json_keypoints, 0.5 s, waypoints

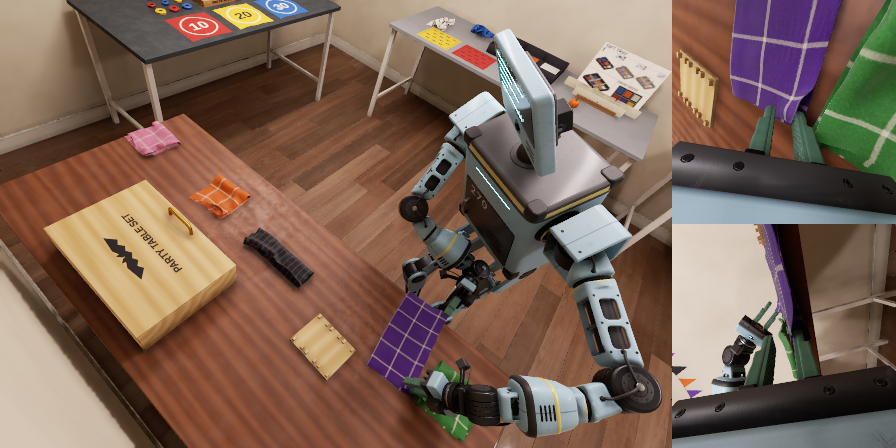R 292 220 15, 85 51 -11, -10 -4 -99, 22. L 512 380 29, 31 -51 -80, -47 65 -59, 22. Base. Camera 974 504 1005, -35 -54 -76, -92 33 19
{"right": {"points": [189.1, 158.5, 28.1, 293.8, 220.3, 36.2, 289.6, 218.7, -5.4]}, "left": {"points": [474.8, 441.3, 125.2, 501.7, 393.6, 16.4, 521.3, 366.3, 41.2]}, "base": [0.0, 0.0, 0.000]}

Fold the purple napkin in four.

{"right": {"points": [153.9, 123.3, 31.0, 260.8, 181.4, 38.3, 251.7, 188.1, -2.0]}, "left": {"points": [464.6, 440.2, 176.6, 479.0, 410.1, 59.4, 505.0, 382.6, 77.1]}}
